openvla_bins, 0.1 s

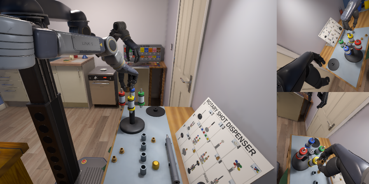R -55 -19 685, 0 91 41, 69 -30 66, 10, tips 15 33 124, 23 58 125, 6 59 125, -10 43 56, -22 42 51. L -41 -215 933, 0 91 41, -80 -24 54, 44, tips 15 -17 124, 24 -76 125, 6 -76 125, -10 -40 66, -22 -39 59. Base. Camera 565, 0 -91 -42

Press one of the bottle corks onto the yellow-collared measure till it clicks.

132 128 132 128 128 128 0 128 128 128 128 128 128 128 128 128 128 128 128 128 128 128 128 128 128 128 128 128 116 128 128 128 128 128 128 128 128 128 128 128 128 128 128 128 128 128 128
